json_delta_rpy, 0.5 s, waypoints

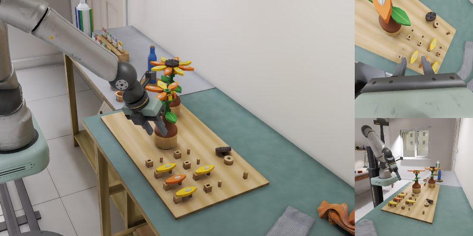R 414 -282 168, 46 -1 -89, 49 -83 27, 40. Base. Camera -49 -1157 816, 44 73 -52, 87 -49 5

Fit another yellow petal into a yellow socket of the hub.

{"arm": {"position": {"x": 11.5, "y": -23.6, "z": -81.8}, "rotation": {"roll": 20.1, "pitch": -5.1, "yaw": -28.6}}}
